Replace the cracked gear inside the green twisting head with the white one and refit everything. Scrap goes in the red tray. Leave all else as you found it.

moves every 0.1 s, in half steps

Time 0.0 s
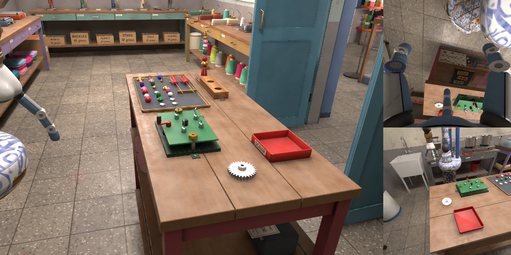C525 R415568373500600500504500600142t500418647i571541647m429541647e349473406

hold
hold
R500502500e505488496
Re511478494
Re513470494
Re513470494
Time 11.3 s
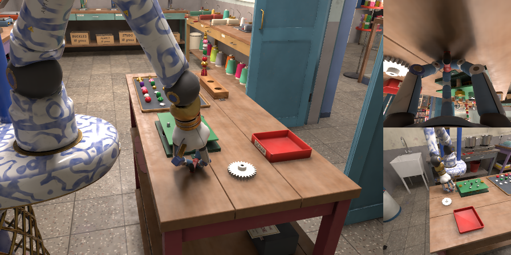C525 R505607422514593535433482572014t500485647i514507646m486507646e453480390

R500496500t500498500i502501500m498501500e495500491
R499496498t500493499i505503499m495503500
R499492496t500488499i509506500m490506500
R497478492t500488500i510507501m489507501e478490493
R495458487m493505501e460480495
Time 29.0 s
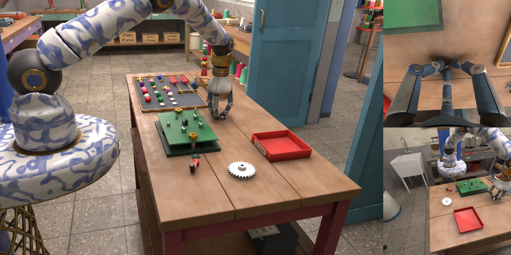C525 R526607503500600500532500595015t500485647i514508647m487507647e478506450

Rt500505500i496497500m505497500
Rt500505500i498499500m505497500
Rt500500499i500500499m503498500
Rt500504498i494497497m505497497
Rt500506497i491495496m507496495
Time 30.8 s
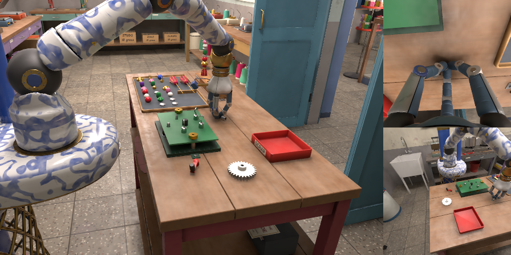C525 R526607503500600500532500595001t500492646i509506646m494503646e478506450

R500484500
R500478500
R500476500t500504498
R500474500
R500474500i495496497
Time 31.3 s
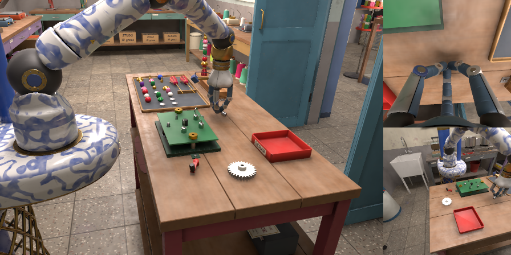C525 R526602503500600500532500595000t500492646i508505646m494503646e477503449

R500478500
R500486500
R500492500
hold
R500500500
hold
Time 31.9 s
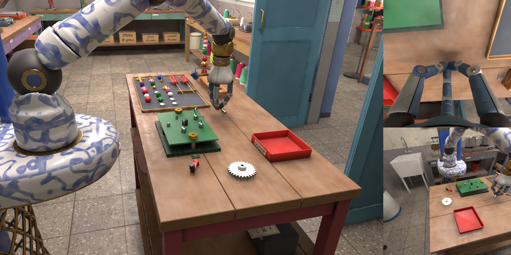C525 R526599503500600500532500595000t500492646i508505646m494503646e476502449

R500496500
R498486501
R498484501
R499490498
R501494497506500506500
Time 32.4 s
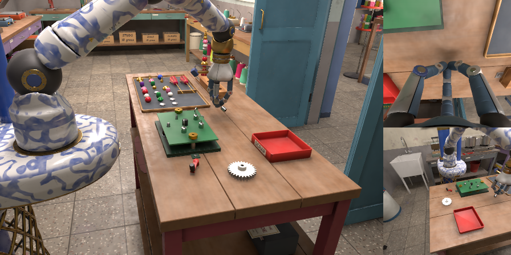C525 R526596503499600500532500595000t500492646i508505646m494503646e475500448

R501496497518500517500
R503496497527500524500
R503496497530500526500t499505497i496495497m503497498
R503498497532500525500t499506497i495495497
R503498497532500527500t499506497
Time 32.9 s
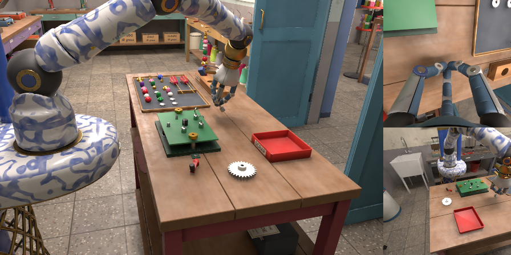C525 R525596503480595522533485593000t500492646i508505646m494503646e483506437

R503498497531500528500t499506497
R501498497531500528500t499505497
R501498496532502527500
R501500496532502527500
R501502497530500526500
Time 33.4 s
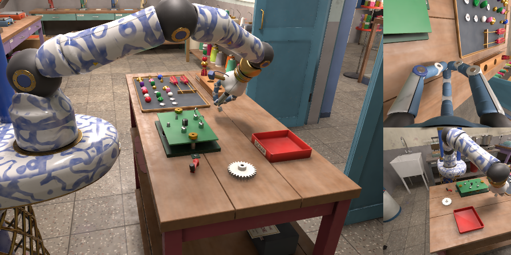C525 R525595503456575550541467585000t500492646i508505646m494503646e491518426

R501502497530500526500
R501502496531500528500
R499502496531500528500
R499504498532500525500
R500506500532500525500
